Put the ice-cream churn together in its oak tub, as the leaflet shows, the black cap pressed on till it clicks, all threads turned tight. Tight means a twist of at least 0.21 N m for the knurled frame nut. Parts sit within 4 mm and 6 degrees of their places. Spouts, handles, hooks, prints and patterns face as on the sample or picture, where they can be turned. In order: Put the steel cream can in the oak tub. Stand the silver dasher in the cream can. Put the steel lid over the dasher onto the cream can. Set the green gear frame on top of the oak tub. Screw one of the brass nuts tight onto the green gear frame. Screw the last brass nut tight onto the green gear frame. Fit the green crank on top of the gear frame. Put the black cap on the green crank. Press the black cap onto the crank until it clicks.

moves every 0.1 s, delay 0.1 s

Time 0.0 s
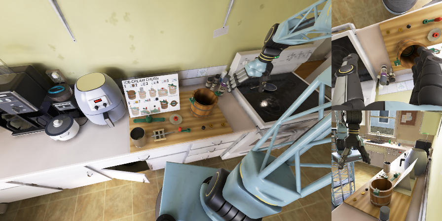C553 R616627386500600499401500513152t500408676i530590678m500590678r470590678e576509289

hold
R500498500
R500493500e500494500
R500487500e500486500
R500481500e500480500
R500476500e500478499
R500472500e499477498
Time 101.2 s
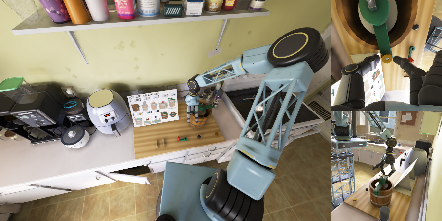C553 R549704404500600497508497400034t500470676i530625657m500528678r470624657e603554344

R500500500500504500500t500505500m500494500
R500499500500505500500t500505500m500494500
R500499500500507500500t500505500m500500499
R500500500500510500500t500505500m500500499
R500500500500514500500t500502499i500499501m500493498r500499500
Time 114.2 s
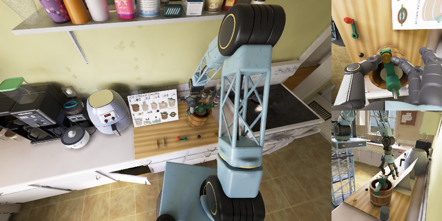C553 R549704404500600503493497600024t500475676i530595676m500522678r470596676e554536341

R501500500500454500500t500499500m500501500
R502500500500447500500t500499500m500502500
R501500500500447500500t500496500m500504500
R500501500500447500500m500504500
R500501500500447500500i500507497r500507497
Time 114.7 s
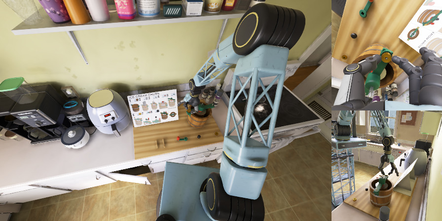C553 R549704404498600502426497567028t500473676i530595676m500524678r470596676e567538341

R501500501500447500500t500499500i500518490r500516491
R501500501500447500500i500520489r500517490
R500500500500447500500i500519488r500513491
R500500500500448500500i500514489r500511492
R500500500500448500500i500509492r500509492
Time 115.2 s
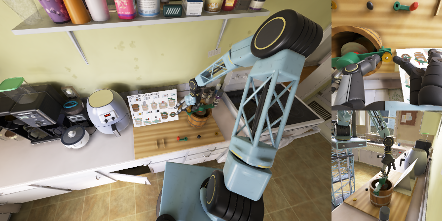C553 R549704404497600500403497477034t500470676i530615665m500527678r470613667e584543342

R500500500500455500500i500506495r500509492
R500500500500475500500i500504497
Rr500505496
R499500500500500500500r500508493
Rr500505496
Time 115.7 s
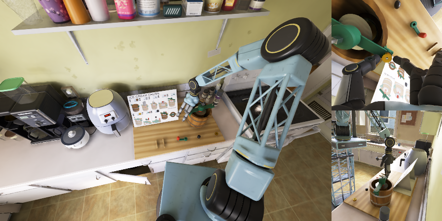C553 R549704404497600498433497426034t500470676i530625657m500527678r470619662e593547343

Rr500504496
R500501499502499498500r500501499
R500502499503498498500
R499503499502497498500
R500504500
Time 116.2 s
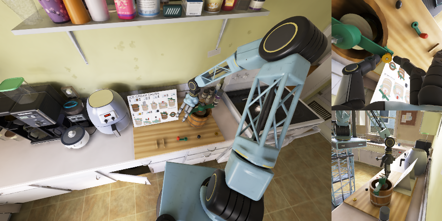C553 R548704404499600500434499425034t500470676i530625657m500527678r470625657e591546343

R501503500500499500500
R500502500
hold
hold
R500500500500501500500t500503500m500497500
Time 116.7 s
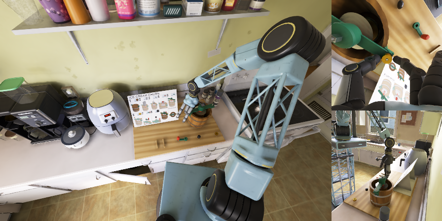C553 R549705404500600501436500423033t500471676i530625657m500527678r470625657e591546343

R500498499500502500500t500505500m500495500
R500498499500502500500m500495500
R500499500500503500500t500505500m500495500
R500500500500504501500t500501500m500499500
R500499500500505501500t500510496i500498501m500484494r500497502
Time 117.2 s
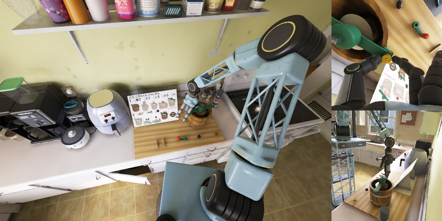C553 R549705404500600501433501426026t500474676i530625657m500524678r470625657e590546343

R500499500500509500500t500520492i500495504m500469486r500494505
R500500500500515500500t500528487i500492507m500458477r500493506
R500499500500520500500t500526488i500492506m500460478r500492506
R500499500500524500500t500527488i500492506m500460479r500492506
R500499500500522500500i500492506r500492506
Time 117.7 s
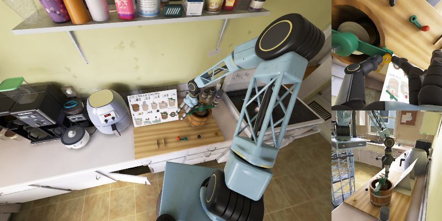C553 R549705404500600501419500441021t500477675i530618663m500521677r470618662e587544343

R500499500500518500500i500492505r500492505
R500499500500510500500i500492505r500492505
Ri500492505r500492505
Ri500492505m500459479r500492505
R500499500500500500500i500492504r500492505
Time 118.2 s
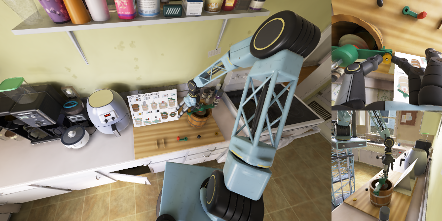C553 R549705404500600501407500464021t500477675i530606671m500522677r470606670e583543343

Ri500495502r500493504
hold
R500498500i500496501
hold
hold
R500498500500514500500
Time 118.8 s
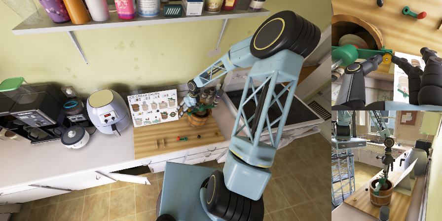C553 R549705404500600501407500464021t500477675i530596675m500521678r470598676e583543343

R500498500500528500500
R500498500500534500500
R500498500500532500500
R500498500500521500500
hold
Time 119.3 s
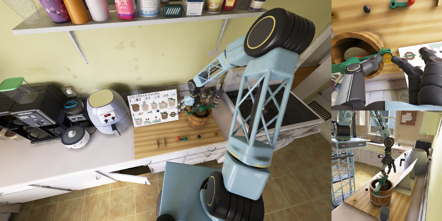C553 R549705404500600500400500506021t500477675i530594676m500522678r470597676e576541342

hold
hold
R500498500500510500500
R500498500500521500500
R500498500500526500500
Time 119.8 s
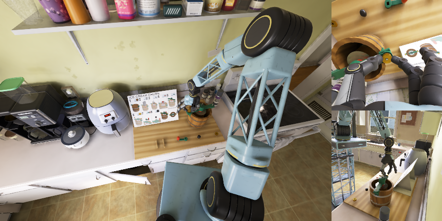C553 R549705403500600500402500518021t500477675i530594676m500522678r470597676e574540342

R500498500500524501500
R500499500500515501500
hold
hold
R500498500500514500500
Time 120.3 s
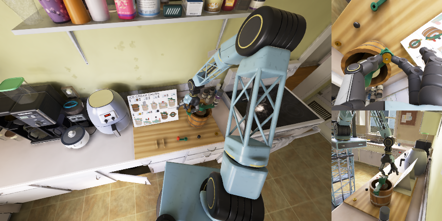C553 R549705404500600500413500548021t500477675i530594676m500521678r470597676e570539342

R500498500500528500500
R499499500500535500500
R499498500500533500500
R500498500501521500500
hold
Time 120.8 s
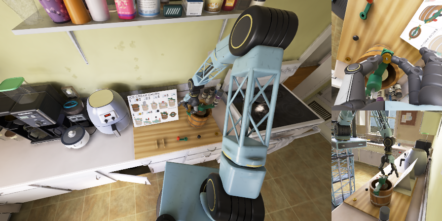C553 R549705403500600500441501581021t500477675i530594676m500521678r470597676e563538342

hold
hold
R500498500500516500500
R500498500500529500500e490499499
R500498500500523500500t500525489m500459477r500499500
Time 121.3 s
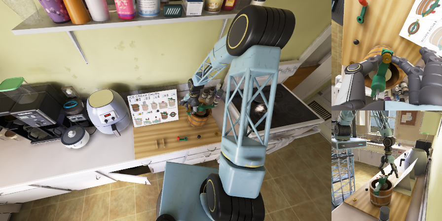C553 R549705403501600500454500589021t500477675i530594676m500521678r470597676e560538342

hold
hold
Rr500498500
R500499500500502500500
R500499500500512500500
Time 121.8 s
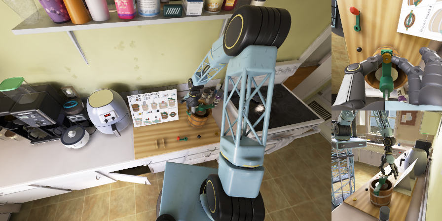C553 R549705403501600500473501596021t500477675i530594676m500521678r470595676e559538342

R500498500500522500500
R500498500501528500500
R500498500501527500500
R500498500500517500500
R500499500500507500500
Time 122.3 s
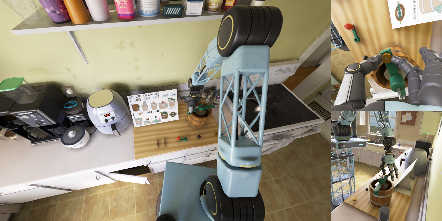C553 R549705403501600500512500599021t500477675i530594676m500521678r470594676e554538342

hold
hold
R500499500500511500500
R500498500500523500500
R500498500500529500500
